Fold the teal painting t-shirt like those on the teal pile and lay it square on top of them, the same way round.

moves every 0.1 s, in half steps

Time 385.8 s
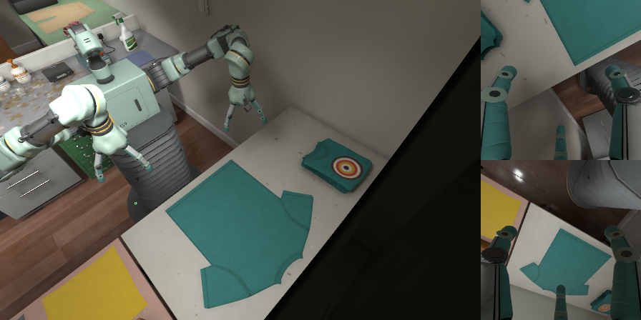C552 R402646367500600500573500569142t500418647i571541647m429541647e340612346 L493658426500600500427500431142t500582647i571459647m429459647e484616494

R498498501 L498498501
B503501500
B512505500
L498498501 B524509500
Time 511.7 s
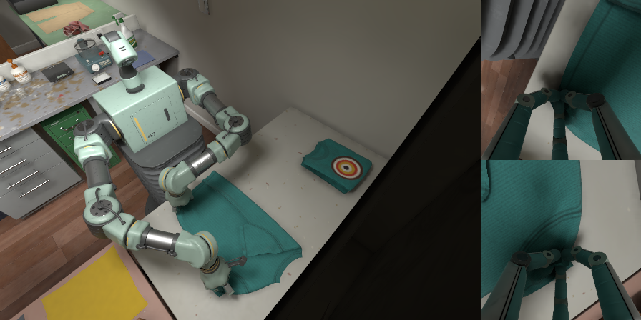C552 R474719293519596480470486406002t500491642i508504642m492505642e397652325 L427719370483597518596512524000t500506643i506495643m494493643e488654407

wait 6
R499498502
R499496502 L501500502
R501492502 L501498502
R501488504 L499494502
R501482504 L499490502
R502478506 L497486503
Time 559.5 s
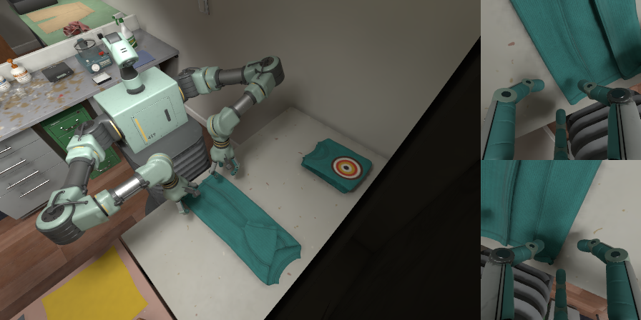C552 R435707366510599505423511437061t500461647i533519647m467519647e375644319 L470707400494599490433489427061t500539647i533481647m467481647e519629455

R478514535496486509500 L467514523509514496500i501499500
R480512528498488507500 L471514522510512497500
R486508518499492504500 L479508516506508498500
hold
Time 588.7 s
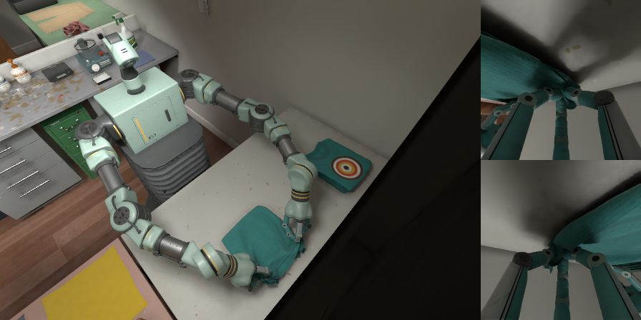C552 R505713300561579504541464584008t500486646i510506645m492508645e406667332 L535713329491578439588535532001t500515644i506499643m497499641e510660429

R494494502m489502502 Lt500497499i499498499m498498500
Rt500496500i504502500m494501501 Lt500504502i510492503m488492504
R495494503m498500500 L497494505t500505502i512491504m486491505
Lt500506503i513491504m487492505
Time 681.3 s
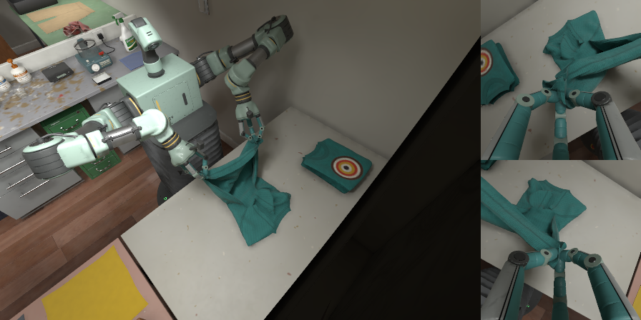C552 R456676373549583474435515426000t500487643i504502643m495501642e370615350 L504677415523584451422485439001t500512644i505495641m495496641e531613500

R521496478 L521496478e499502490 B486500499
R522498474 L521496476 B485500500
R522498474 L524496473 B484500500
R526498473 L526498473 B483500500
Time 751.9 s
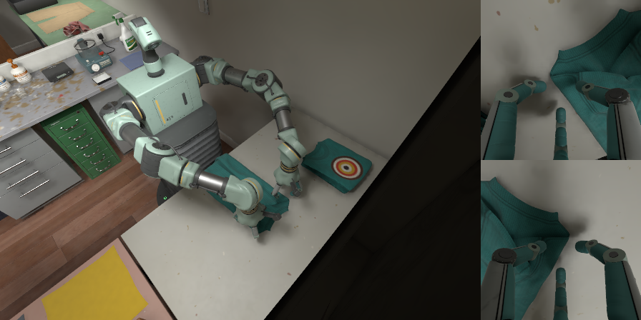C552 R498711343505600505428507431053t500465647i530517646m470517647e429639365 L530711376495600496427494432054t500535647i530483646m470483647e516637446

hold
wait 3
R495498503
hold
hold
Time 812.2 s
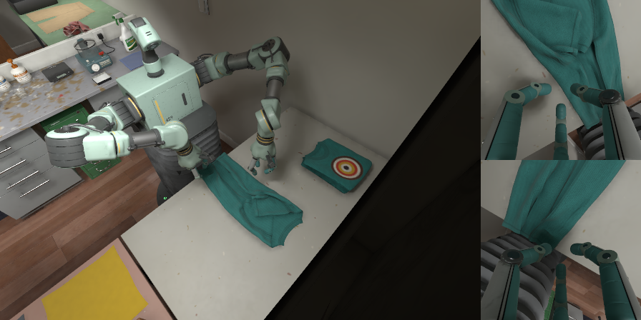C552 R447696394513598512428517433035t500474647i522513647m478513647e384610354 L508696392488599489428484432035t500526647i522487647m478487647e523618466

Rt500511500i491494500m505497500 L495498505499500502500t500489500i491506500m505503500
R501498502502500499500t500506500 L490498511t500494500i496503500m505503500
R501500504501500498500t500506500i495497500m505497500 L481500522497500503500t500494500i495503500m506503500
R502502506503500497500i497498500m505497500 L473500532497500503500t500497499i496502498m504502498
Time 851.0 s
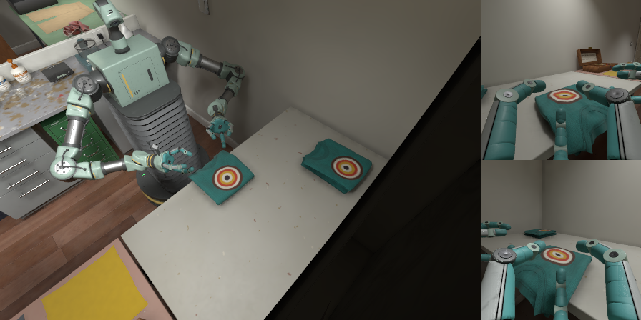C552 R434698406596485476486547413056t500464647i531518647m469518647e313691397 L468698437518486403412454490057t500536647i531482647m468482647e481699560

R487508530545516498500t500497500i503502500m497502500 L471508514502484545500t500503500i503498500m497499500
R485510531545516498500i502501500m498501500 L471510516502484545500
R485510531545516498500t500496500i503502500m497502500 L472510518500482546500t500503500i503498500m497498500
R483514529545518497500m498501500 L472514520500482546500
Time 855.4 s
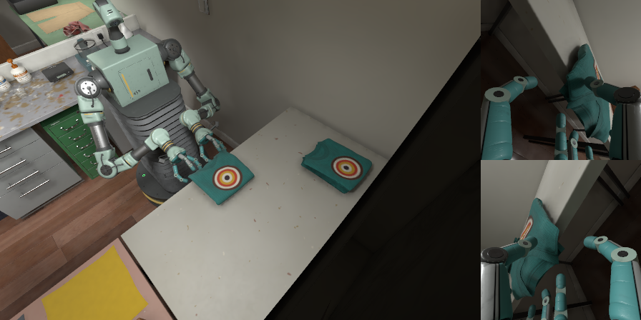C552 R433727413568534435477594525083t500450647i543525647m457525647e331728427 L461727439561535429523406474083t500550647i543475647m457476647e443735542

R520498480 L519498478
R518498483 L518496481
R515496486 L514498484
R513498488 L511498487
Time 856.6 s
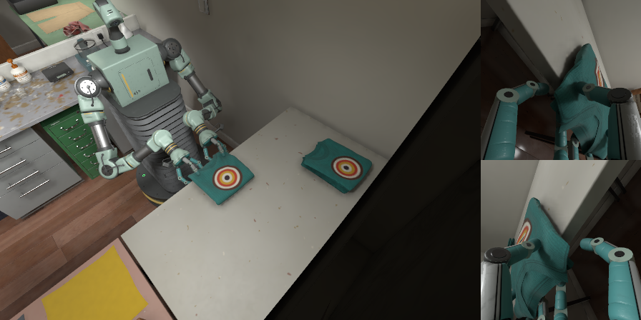C552 R438725408566544439471590532064t500459646i534520646m466520646e336724423 L465725433558544431530410468033t500529643i520489641m481489641e446732535

R503484497516498514500t500531490i464479484m536479484 L501484496516502514500t500481495i481511493m519511493
R501486498514498515500t500523493i475485489m525485489 L499488496514502515500t500491499i495503500m505503500
R502490499514500513500t500511499i491495499m509495499 L497492497514500513500t500500502i506496506m494497506
R501496502511500512500t500503501i503502505m498502505 L495496497513500511500t500507503i513492508m487492507
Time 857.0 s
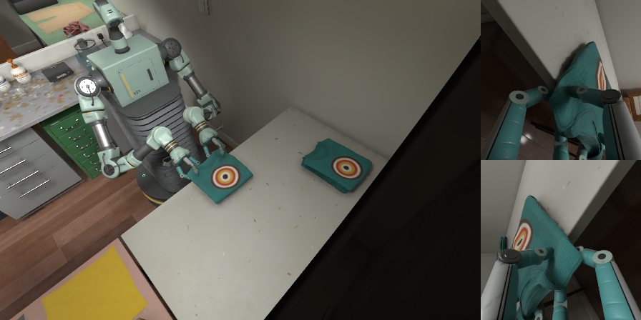C552 R438723407563554444463584539012t500480642i509505638m490505638e341722422 L465723432553554434537416461017t500522643i512493640m488493640e445730529

R501498504511500510500t500498502i507505506m494505506 L497496497511500512500t500515503i521488508m479488507
R502500501511500510500t500493502i512507506m488507506 L497496497511500510500t500526505i505497504m496498504
R505498503511500510500t500487503i518511506m482510506 L497494497509500510500t500523503i484509493m517510493
R505498505511500510500t500464505i495497500m505497500 L495496497511500510500t500500499i466520480m534520480
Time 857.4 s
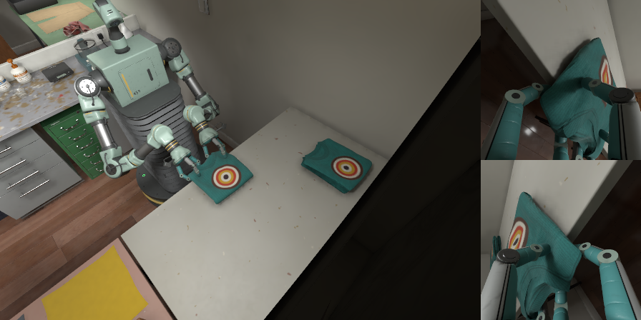C552 R439723408560560447459580545040t500470646i523513645m477514645e344721422 L465724432549561438541421455037t500547648i514492642m487492642e444729524

R505498505509500510500t500500498i461477483m539477483 L495496497508500508500t500481494i465520474m535520474
R503498505508500508500t500513495i455474480m545474480 L495496497508500508500t500474492i473515481m527515481
Rt500516495i473484489m527484489 Lt500483494i473509488m527509488
Rt500501499i479493492m521493492 Lt500497499i478504495m522504495
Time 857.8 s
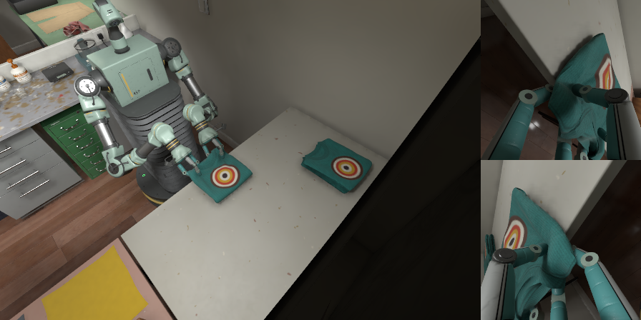C552 R439724409557565450455576548015t500470644i508497646m493497646e347721423 L464723431547565441545424452014t500528643i508505641m494505640e442729520

R505496497t500497501i481496493m519496493 L502500499t500504502i481501497m518502497
Rt500496501i483498494m516498494 Lt500506502i483500497m516500497
Rt500496501i485499495m514499495 Lt500505502i484499497m515499497
Rt500496501i487500495m513499495 Lt500504501i486498497m514498497
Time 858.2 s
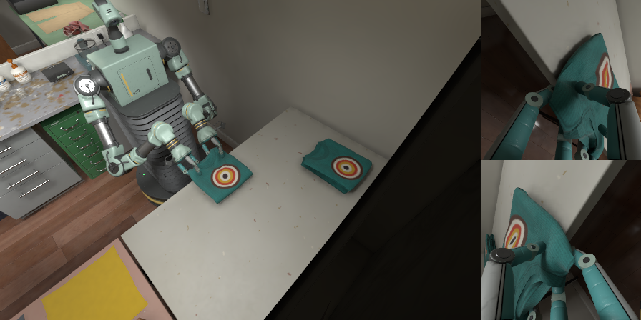C552 R439723410557565450455576548019t500464645i508498649m492498649e348721423 L463722432547565440544424452019t500534645i507505646m492505646e441729520

Rt500497501i488500496m512500496 Lt500503501i487498498m513498498
Rt500497501i489500496m512499496 Lt500503501i489497498m513497498
Rm511499496 Li490497498m512497497
Rt500498500i490499496 Li491496498m511496497
Ri490499496m510499496 Lt500501500
Rt500499500 Lt500501500
Rt500499500 Li492496499m511496498
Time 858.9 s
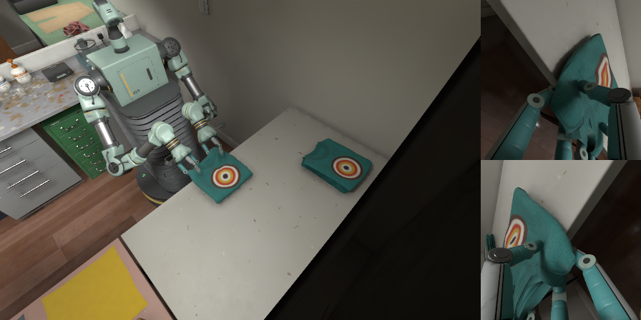C552 R439723410557565450455576548022t500460646i508500650m492501650e348721423 L463722432547565440544424452022t500538646i507505647m491505648e441729520

Lt500501500
R503500495i492499496m509499496 L509512494i494497499m510496498
R500498500t500503501i500504498m501504498 L506510498t500498500i501492500m499495499
R495494503t500511501i508509498m492509498 L501504504t500490500i510487500m491491499
R490488509t500515500i513511497m487511497 L498498507t500487500i515484500m487485499
R487480514500500500500t500504499i507506498m492506498 L492490510t500497500i499494501m505494500
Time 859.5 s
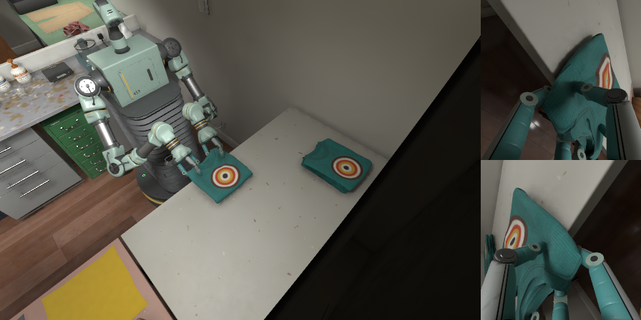C552 R439723409557565450455575548025t500469647i513507647m487507648e348721423 L463723432547566441545425452023t500530647i512496646m486497647e441729520

R487476514t500507499 L488478511t500493500i499498500m504496500
R490474511t500511500i496498500m505497500 L488474511t500488500i499499500m502499499
R494476508i496498500m504497500 L492476508t500488500
R497476505t500505500i496498500m505497500 L495476505t500494500
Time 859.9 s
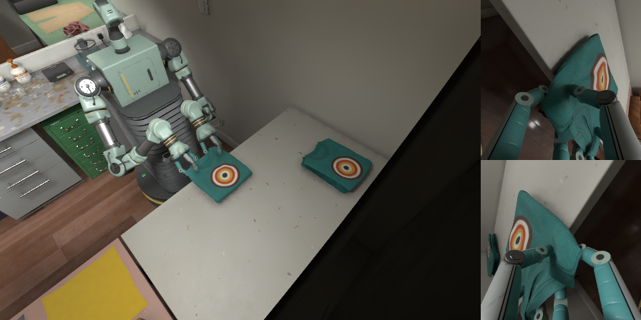C552 R437719411557565450455575548020t500480647i515508647m486508647e349721424 L461719434547566441545425452017t500520647i513493647m488493646e439729518

R499478502t500505500i496498500m505497500 L499478502t500494500
R500478500t500505500i496498500m505497500 L500478500t500494500
R502482499i496498500m505497500 L501482498
R502484499t500506500i495498500m505497500 L501484498t500494499
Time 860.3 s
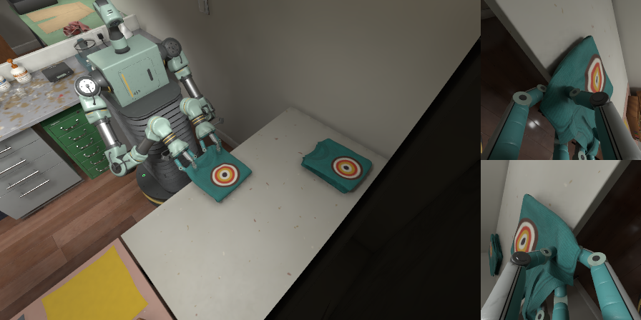C552 R437716411557565450455575548010t500485647i511506647m491505647e351720424 L462716434547566441545425452016t500514647i514492647m486492646e438728516

R502488499t500506500i495497500m506497500 L502488499t500494499
R502490499t500506499i495497499m506497499 L502490499t500494499
Rt500508499i494496499m508496498 Lt500494499
Rt500503499i493496499m504498498 Lt500493499m500501500
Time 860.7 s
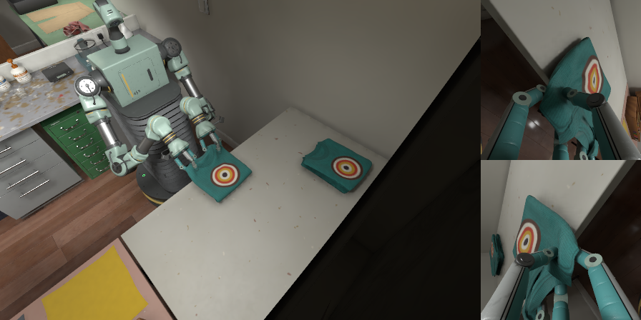C552 R438715411557566450455575548006t500487648i510506648m492505649e352720423 L462715433547566441545425452014t500511648i514491647m486491646e438728515

Rt500505498i495497498m506496497 Lt500493499
Rt500516492i482489488m520488487 Lt500492495i491506495m508506496
Rt500527484i470482475m533481474 Lt500481488i477515485m522515486
Rt500535475i461477460m541476458 Lt500472479i466521472m532522473
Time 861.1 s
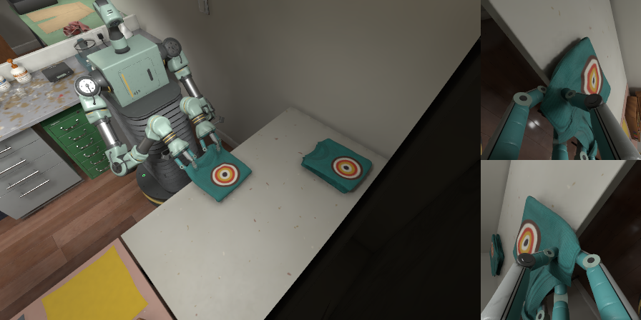C552 R438715411557566450455575548004t500488648i508505649m493504649e352720424 L462715433547566441545425452008t500508647i510492645m490490646e438728515

Rt500535475 Lt500469477i467521470m533523470
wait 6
R500490500 L501490502
R500482500498500499500 L500482500499500498500
R501474498 L501474498497500497500
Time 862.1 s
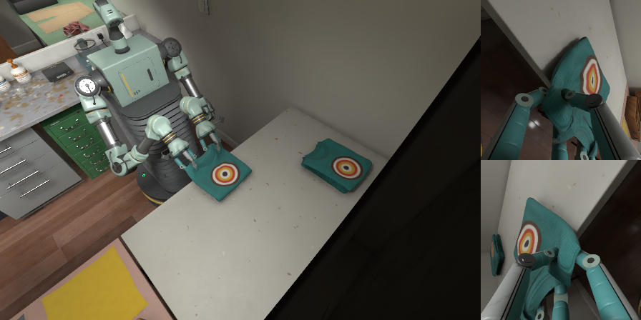C552 R438714410557565450455576548003t500489648i508505648m493504649e352719423 L462714433547566441545425452005t500507646i509492645m491490645e438727514

R501472498497500497500 L503470497
R503468497497500497500 L503468497495500497500
R505466497495500495500 L503466497495500497500
R505464497495500495500 L505464497495500495500
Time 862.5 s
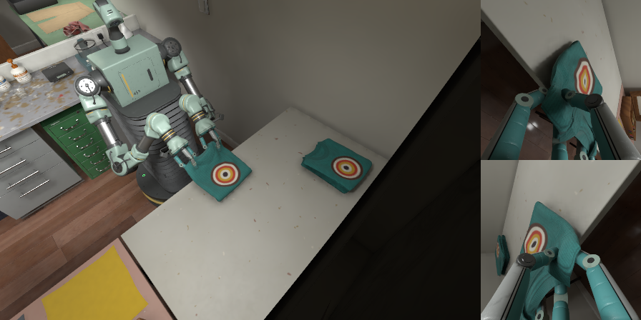C552 R438709410558563449457577547003t500489648i508505648m493504648e354717422 L463709432548563439543423453005t500507646i509492645m491490645e439726512

R507462496495500495500 L507462496497500495500
R507460494495500495500 L509458494497500495500
R510458491495500495500 L508458492495500495500
R512456489495500495500 L510454489495500495500
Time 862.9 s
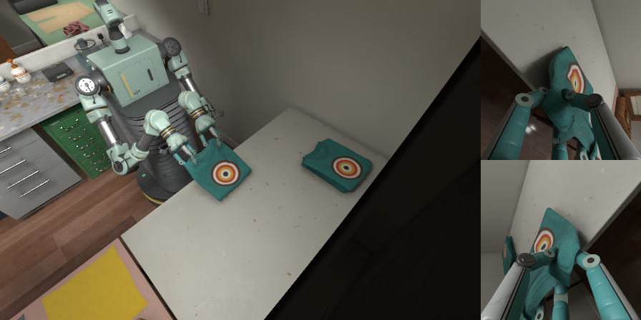C552 R440703408560560447459580544003t500489648i508505648m493504648e357715421 L464703431550561438541421455005t500507646i509492645m491490645e440723509

R513454486495500495500 L513454486495500495500
R515452486495500495500 L517452485495500495500
R518450481495500495500 L520450482495500495500
R522450480495500495500 L522450480495500495500e521468476
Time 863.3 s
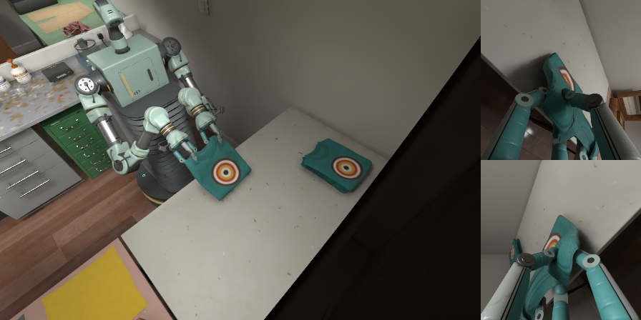C552 R443696405562557445461582542003t500489648i508505648m493504648e360710419 L467695428551557436539418458005t500507646i509492645m492490645e443718505

R524450475495500495500 L524450475495500495500
R528450474495500495500 L526452473495500495500
R528454472 L528454472495500495500
R520466480497500497500 L520466482
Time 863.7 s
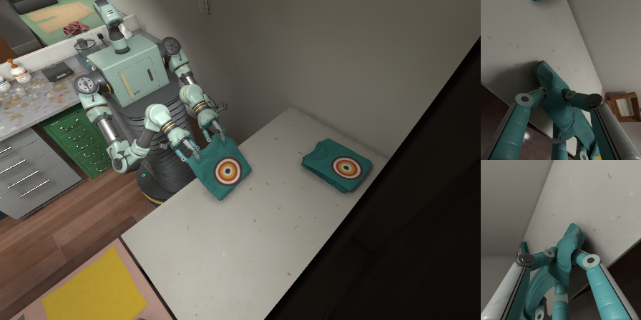C552 R448688400563554444463584539003t500488648i508505648m493504648e364704416 L472687423553554435537416460005t500507646i509492645m492490645e447712501

hold
hold
L499496502
hold
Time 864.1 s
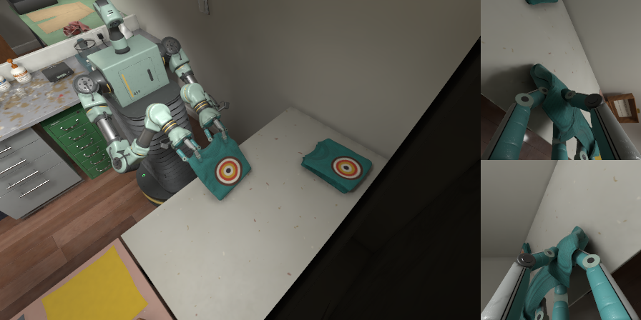C552 R449686399563553443464585539003t500488648i508505648m493504648e364702415 L473685422553553434536415461005t500507646i509492645m492490645e448710500

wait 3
R499496502
hold
R503492497 L503492497
R515480486498500499500e510486497 L513480486498500499500
R526470474 L526470473
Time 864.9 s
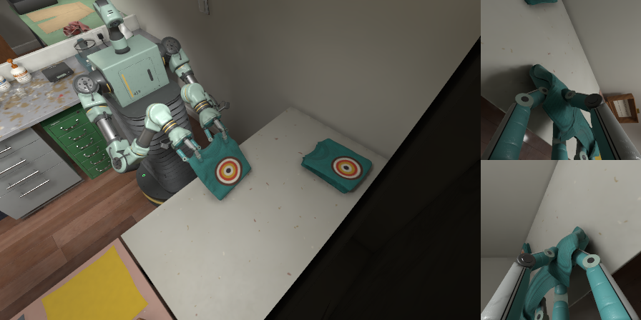C552 R450685398563553443464585539003t500488648i508505648m493504648e365702414 L474684421553553434536415461005t500507646i509492645m492490645e449710500

R535464466497500497500 L533464467497500497500
R536464464497500497500 L536466464
R534466464 L536468466497500497500
R532470465 L535470466
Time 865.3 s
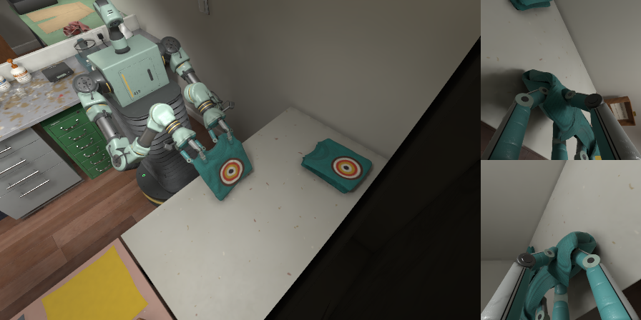C552 R456679392564551442465586538003t500488648i508504648m493504648e367695413 L480679414554552434535414462005t500507646i509492645m492490645e454702498

R531474467498500499500 L533472469
R531478469 L531476469498500499500
R528480472 L529480470
R526482473 L526484473
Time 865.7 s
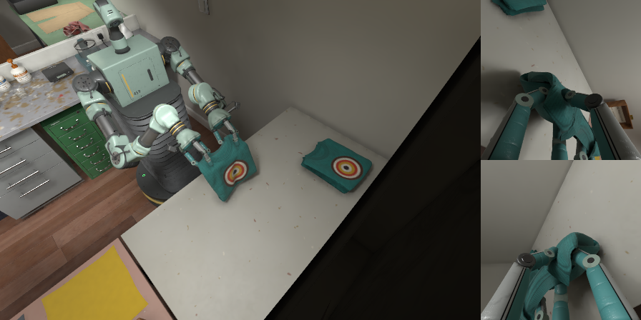C552 R462676386564550442466586537003t500488648i508504648m493504648e370690411 L486676408555551433534414463005t500507646i509492645m492490645e457696496

R522484475499500498500 L522484475
R521486476 L522486480
R520488480 L520488480
R518490481 L518490483
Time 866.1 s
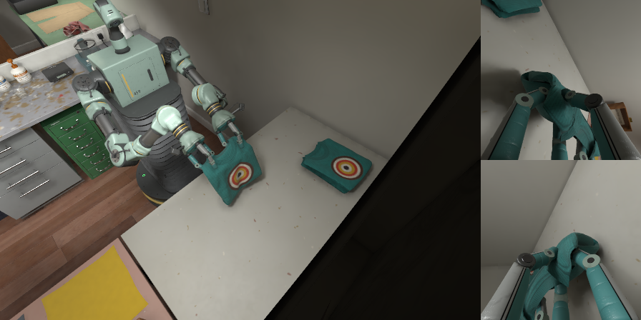C552 R466674381564550442466587537003t500488648i508504648m493504648e371686410 L490674404555550433534414463005t500507646i509492645m492490645e459691495

R516490483 L516490483
R514492484 L515490486
R513492486 L513492486
R510492489 L510492489
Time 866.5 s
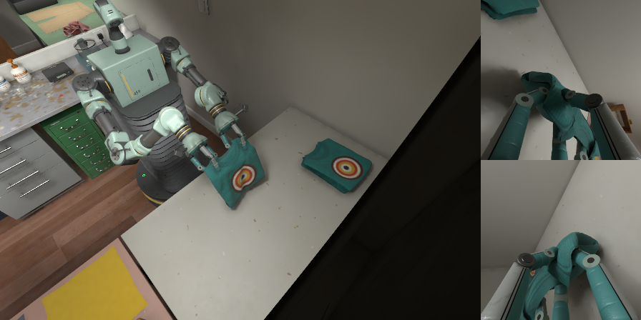C552 R469673378564550442466587537003t500488648i508504648m493504648e373683410 L493673401555550433534414463005t500507646i509492645m492490645e460688494

hold
L502496499
hold
hold
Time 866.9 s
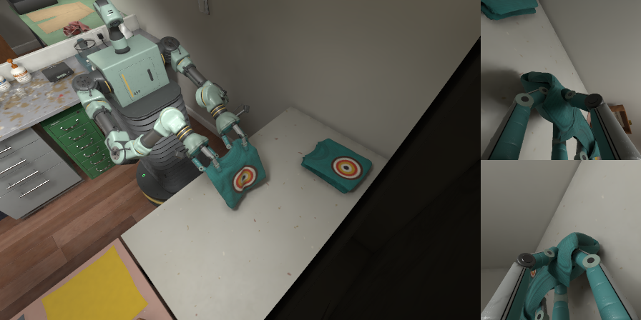C552 R470673377564550442466587537003t500488648i508504648m493504648e373682410 L494672400555550433534414463005t500507646i509492645m492490645e461687494

hold
hold
R499496502 L499496502
R499486502e505490503 L499486502e495490495
R499470502e505474503 L499468502e495472495
